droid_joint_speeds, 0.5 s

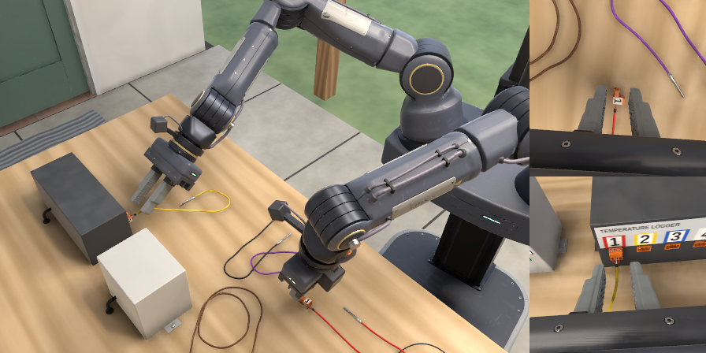R joints 61 52 57 84 71 -23 51, 662 -469 60, 81 -12 -57, -15 -99 0, 26. L joints -34 76 -24 33 17 77 106, 610 -119 46, -3 -21 -98, -99 11 0, 24. Torso joints 477. Camera 1014 139 767, -55 -46 -69, -64 77 0

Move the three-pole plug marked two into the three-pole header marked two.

[-0.03, 0.04, -0.02, -0.05, -0.01, 0.00, -0.01, 0.76, 0.00, 0.00, 0.00, 0.00, 0.00, 0.00, 0.00, 0.78, 0.000]
